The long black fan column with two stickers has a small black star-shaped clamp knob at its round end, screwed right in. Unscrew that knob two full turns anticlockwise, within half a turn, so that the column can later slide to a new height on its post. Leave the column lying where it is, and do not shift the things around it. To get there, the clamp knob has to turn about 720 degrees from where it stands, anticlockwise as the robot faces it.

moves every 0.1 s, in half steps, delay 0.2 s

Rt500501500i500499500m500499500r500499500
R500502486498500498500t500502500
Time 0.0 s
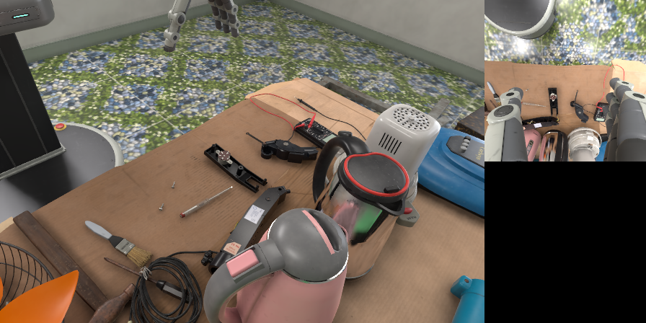C544 R481581448500600500570500571152t500408676i530590678m500590678r470590678e395464443

R501506464495502495500t500505502i500498501m500498501r500498501
R502510435492502489500t500501500i500499500m500499500r500499500
R503514415488502486500t500504502i500498501m500498501r500498501
R506516406485504484500t500500499i500501500m500501500r500501500
R506518404485504484500t500503501i500499500m500499500r500499500
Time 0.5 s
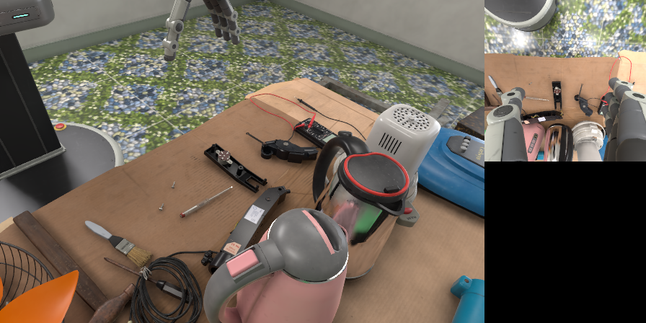C544 R482583434507600494571499570152t500411677i530588679m500588679r470588679e393463441

R505520402485504484500t500506502i500497501m500497501r500497501
R508520404485502484500
R508522406486502486500t500496498i500501499m500501499r500501499
R510524403485504484500
R512526403485504484500
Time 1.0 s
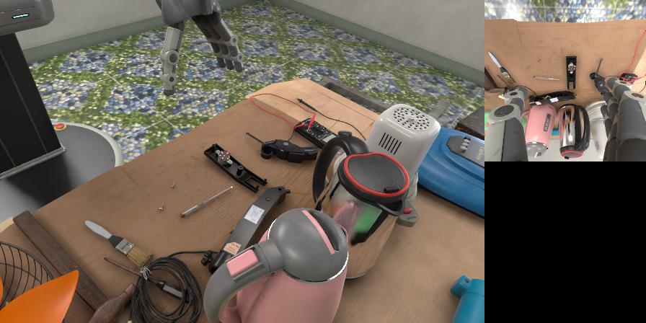C544 R484589407521596481573498568147t500416678i530586679m500586679r470586679e392463436

R512526405485502484500
R514530407485502484500
R514532409485504484500
R517536410485504482500
R521538412485502482500
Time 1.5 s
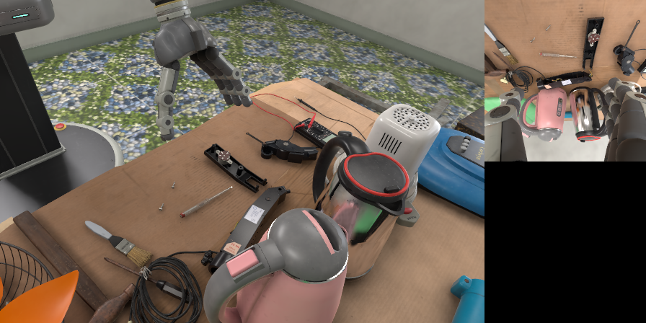C544 R488597380534589468575495566152t500410676i530588678m500588678r470588678e398469431

R526542415485502484500
R528548419483504484500
R532552430485504484500
R536550444486502486500
R530544459488502488500
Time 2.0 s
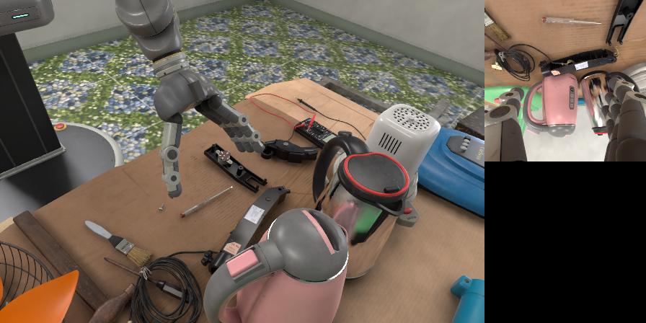C544 R496609358545578456576492564152t500410676i530588678m500588678r470588678e414484433

R525534478491500491500
R517520489493500495500
R508508497
hold
hold
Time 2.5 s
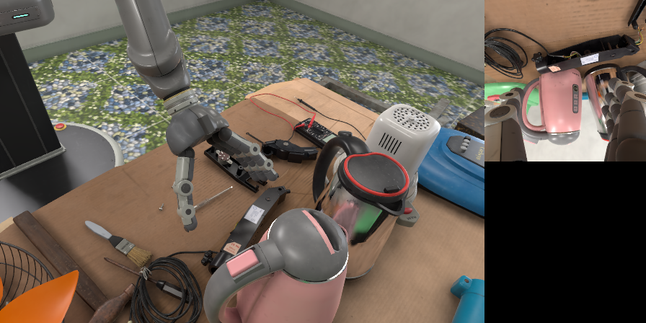C544 R502617351549572451576491564152t500410676i530588678m500588678r470588678e424497439

R500504498
R505516495
R509530493
R511536492
R511534492
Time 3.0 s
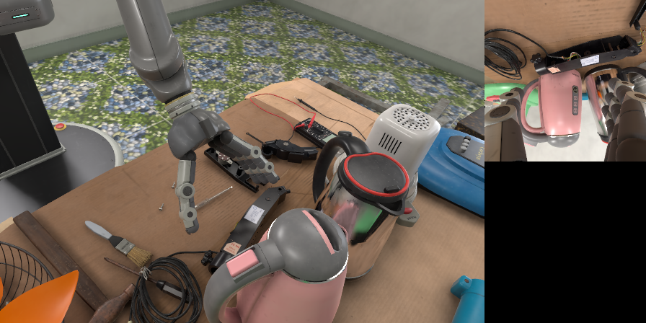C544 R503620350549572451576491564152t500410676i530588678m500588678r470588678e426500439

R511534492
R511536492500498500500
R511534492
R509532493
R505526495
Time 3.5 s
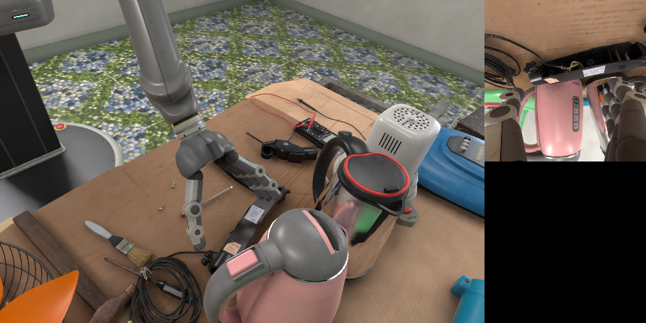C544 R506630348550572451576492564152t500410676i530588678m500588678r470588678e430510436

R502518498
R500512500
R500510500
R500512500
R500514502
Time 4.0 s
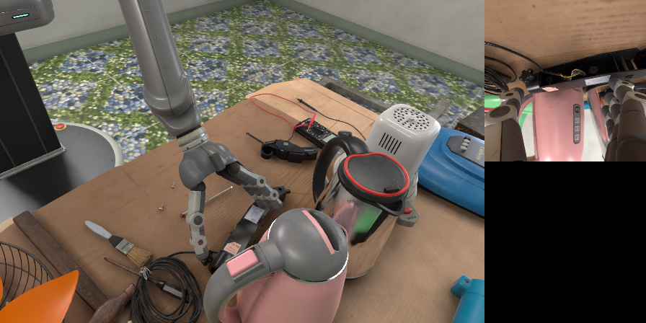C544 R507635347550571451576491565152t500410676i530588678m500588678r470588678e431514436

R500512502
hold
hold
R503512504500500500500t500505500i500494501m500496500r500496500
R503516506504500499500t500512500i500487501m500488500r500488500
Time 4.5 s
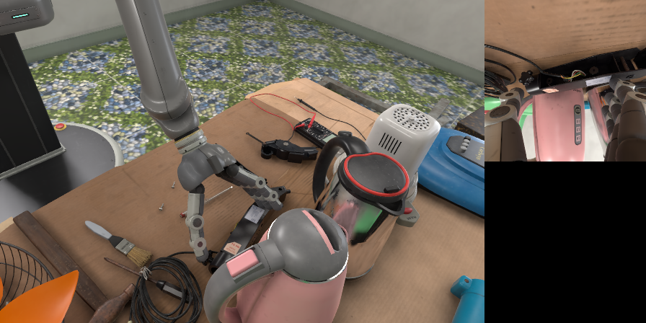C544 R506635347551571452576489564152t500410676i530589678m500588678r470588678e431514434

R503514506502502502500t500512500i500488500m500489500r500489500
Rt500507500i500495501m500498500r500498500
R503508506496502503500t500502501i500495502m500502500r500502500
R501510506t500504502i500493503m500499501r500499501
R503510508499504504500t500506502i500492502m500496501r500496501
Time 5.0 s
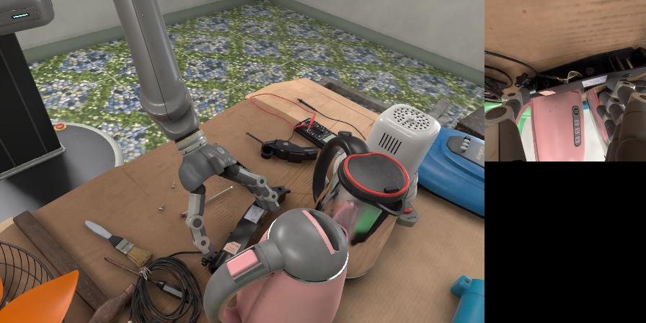C544 R507636348553572454576485563135t500420676i530583677m500579678r470579678e430514433

R503512506
R501512506498504502500t500505501m500497500r500497500
R503514506500504502500
R503514506502504502500
R503516506502504500500
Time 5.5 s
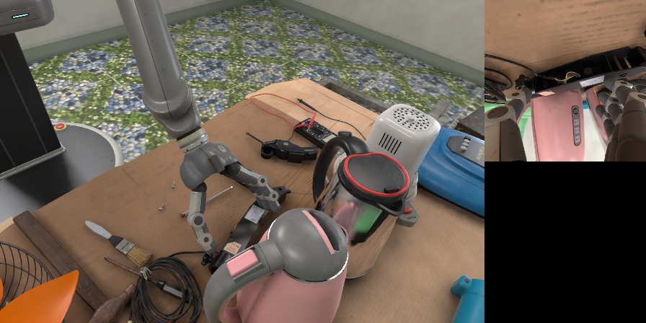C544 R508636349552572454577483561127t500424678i530579678m500574679r470574679e430514433

Rt500501500m500501500r500501500
Rt500504500i500495501m500498500r500498500
Ri500495501
Ri500494501m500497500r500497500
R500512502499502504500t500504500i500494501
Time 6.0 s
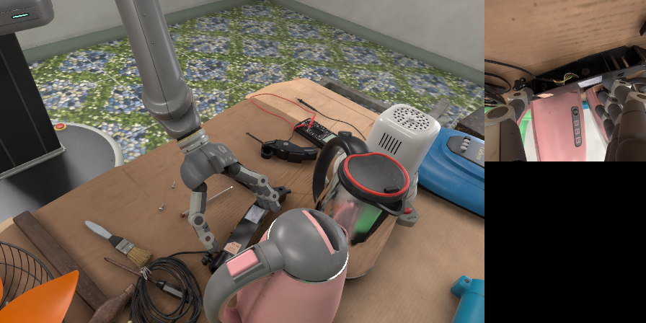C544 R508637350553572455578481560122t500427678i530577678m500573679r470573679e430514432

Ri500494501m500498500r500498500
hold
R501504504488500512500t500496500i500498501m500503500r500503500
R503496504478500517500t500487500i500506501m500511500r500511500
R502498502480498515500t500484499i500509501m500514499r500514499
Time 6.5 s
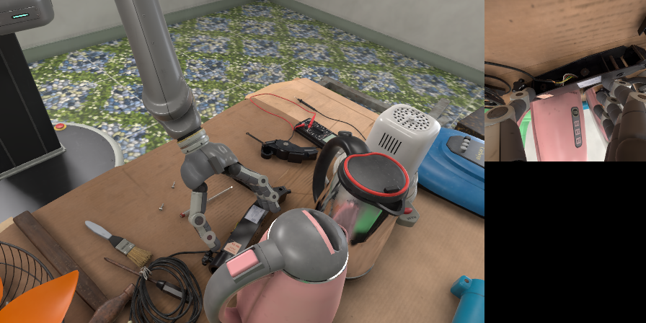C544 R508636350552572453578483560118t500430678i530577677m500572679r470571679e431514434

R500506498487496510500t500487499i500510500m500512499r500512499
R497510494t500490498i500508499
R497510496497496507500i500505500
R497510496499496504500t500497499i500503500
R495510495498496502500
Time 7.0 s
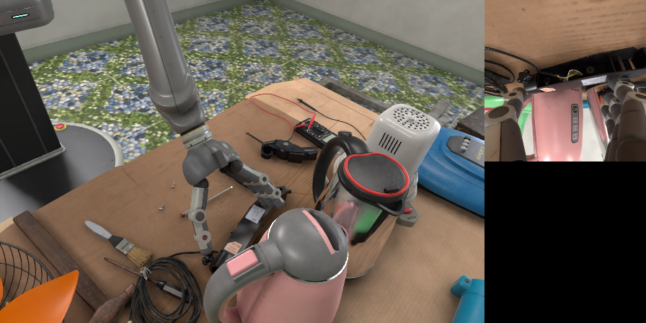C544 R508635349549571450577491563152t500412676i530588678m500587678r470587678e432515439

R495510497498496502500
R495510495498496502500i500498500
Ri500497501
R498508500499498504500i500495501
R498506500i500493502
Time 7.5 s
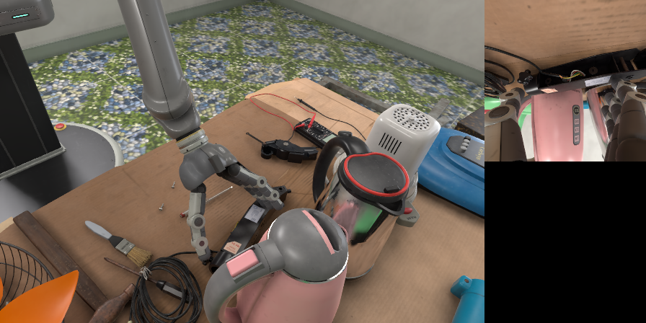C544 R507636347552571452575489565152t500410676i530593676m500587678r470587678e431515436

Ri500493502
Rt500505500i500490502m500496500r500496500
R496510503500500500500t500512500i500483502m500488500r500488500
R497512505504504499500t500512500i500483502m500489500r500489500
R497512505502504502500t500509500i500483503m500491500r500491500
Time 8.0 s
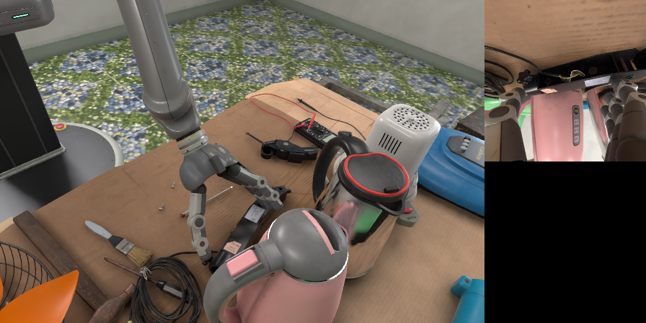C544 R508636348552571453575488565143t500416676i530589676m500582679r470582679e431515434

R496510503500502502500t500499501i500492503m500501500r500501500
R498510502499502504500t500501501i500492503m500501500r500501500
R498510502499504504500t500505502i500491503m500499501r500499501
R499510504t500506501i500490503m500497501r500497501
R501510506498504502500
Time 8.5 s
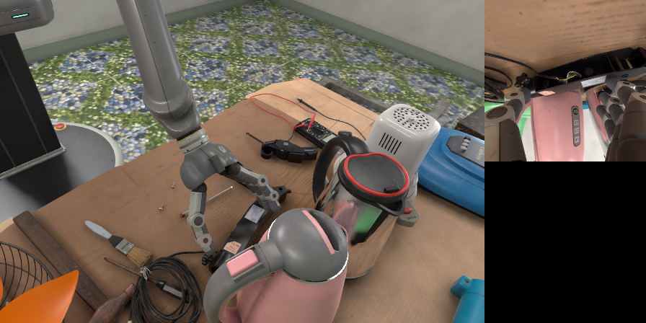C544 R508636349552572453577485562130t500422677i530584677m500576679r470576679e431514434

R501512506500504502500m500498500r500498500
R501512504500504502500
R501514504502504502500t500502500
R501514504504504499500t500503500i500492502m500499500r500499500
R500514502t500503500i500492501m500498500r500498500
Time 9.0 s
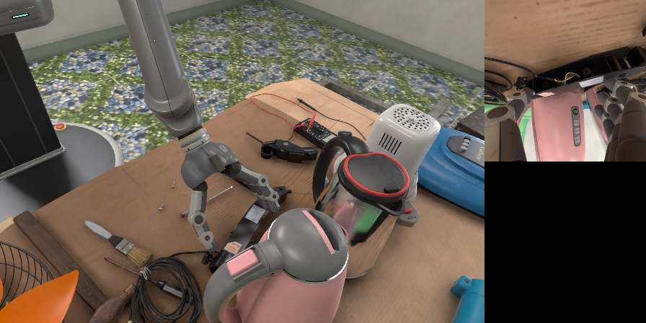C544 R508636350552572454578482560123t500426678i530580678m500573679r470573679e431514434

Rt500503500
Rt500503500i500492501m500498500r500498500
Rt500503500i500492501m500498500r500498500
R498510500495502507500m500498500r500498500
R500502502488502512500t500497500i500496502m500503500r500503500
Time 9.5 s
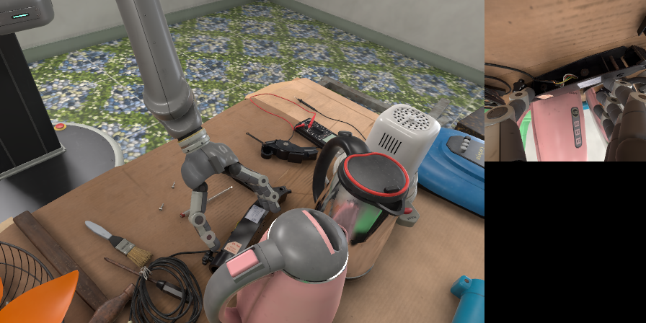C544 R508637350553572455578480559117t500430678i530578677m500570679r470570679e430514432

R501496504480500517500t500487500i500503502m500511500r500511500
R500498502482498515500t500483499i500508501m500515499r500515499
R498506498487496510500t500485498m500512499r500512499
R497510496493496507500i500507499
R497510496495496507500i500505500
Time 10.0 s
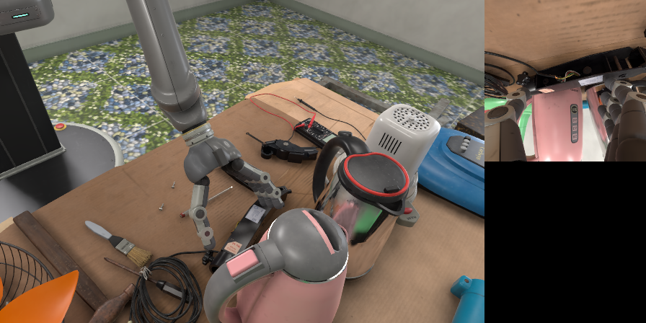C544 R508635350548571449579490561145t500416677i530584678m500584679r470584679e432516441

R497510494497496505500
R497512496499496504500
R497512494498496502500
R495512495500494502500i500498500
Ri500496501
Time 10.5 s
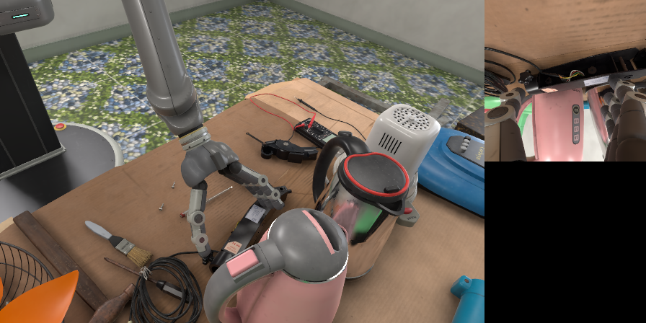C544 R507635348550571451577490563151t500412676i530591677m500586678r470586678e432515437

Ri500495501
Ri500493502
Ri500493502
R498508500t500504500i500491502m500496500r500496500
R498510502500502502500t500512500i500484502m500488500r500488500
R499512504504504499500i500484502
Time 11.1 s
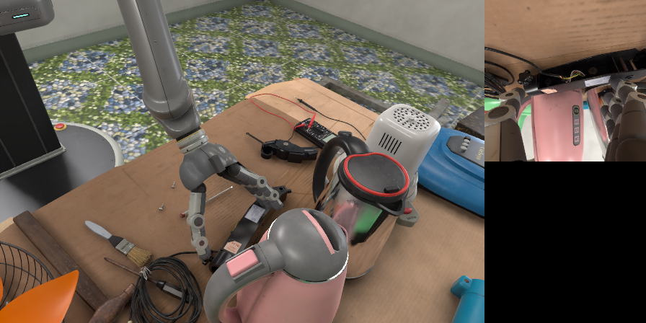C544 R507636348551571452576489564151t500412676i530591676m500586678r470586678e431515435

R498512502t500509500i500483502m500496500r500496500
R496508501498502502500t500505500i500489502m500496500r500496500
R499508504t500499500i500489502
R499508504499504504500t500493500i500489502
R499508504
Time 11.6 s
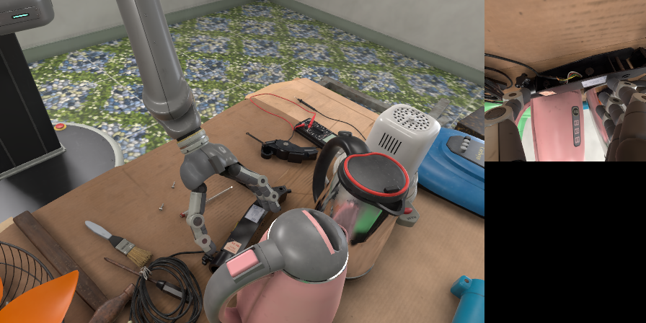C544 R508636349552572453577485562127t500423676i530584676m500574678r470574678e431514434

R499508504499504504500t500503501i500492503
R499510504498504502500t500509501i500492503m500498500r500498500
R501512504500504502500t500512501i500491503m500496500r500496500
R501514504502504500500t500509501
R501514504504502499500
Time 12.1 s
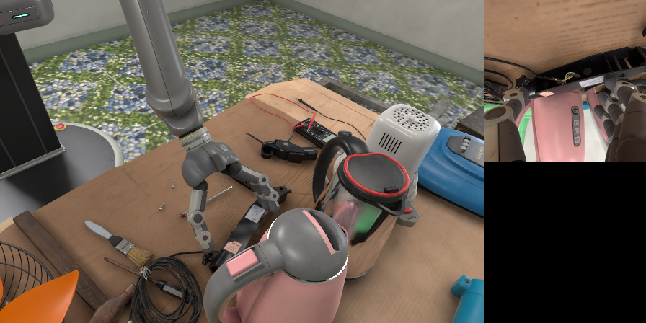C544 R508636350551572452579484559126t500422676i530580677m500571678r470571678e431514435

Rt500506501i500490502
Rm500499500r500499500
Rt500504500i500491501
R498510500497502505500t500496499i500495501m500504500r500504500
Ri500494501m500504500r500504500
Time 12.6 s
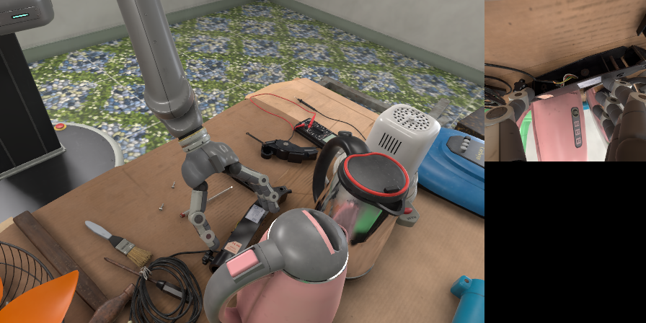C544 R508637351552572454579480558115t500430677i530577677m500568678r470568678e430513433

Rt500495499
R498510498497500505500i500493502
Rt500498499i500492502
R500502500500500500500t500498499i500491502
Ri500490502
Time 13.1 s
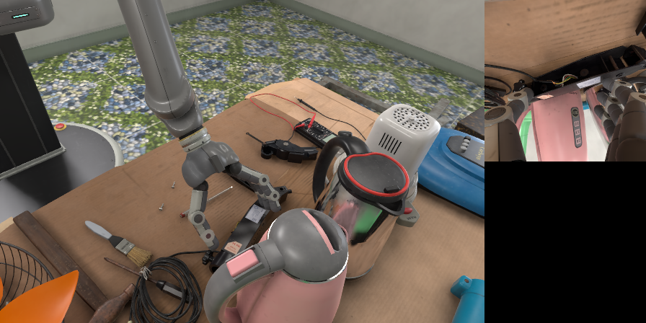C544 R508637351552572454579480557121t500427676i530576677m500572678r470572678e431514433

hold
R500502500i500493501
hold
hold
R496502501486500514500t500498500i500496501m500502500r500502500
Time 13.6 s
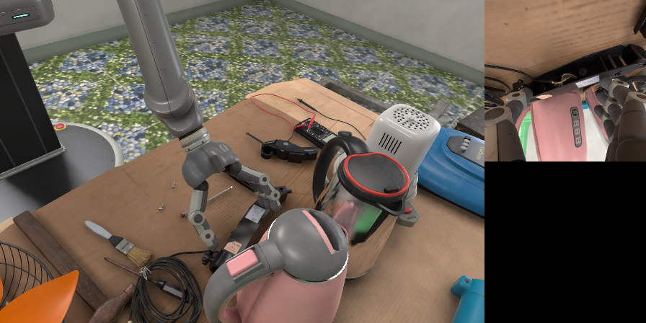C544 R509637351553572455579478557123t500425676i530572678m500572678r470572678e430513433

R496500501477500522500t500490500i500505501m500511499r500511499
R496504501481498519500t500491501i500508502m500513500r500513500
R495510497488496512500t500491501i500509502
R495516497t500494500i500508501
R499516496495496507500i500505500m500501500r500501500
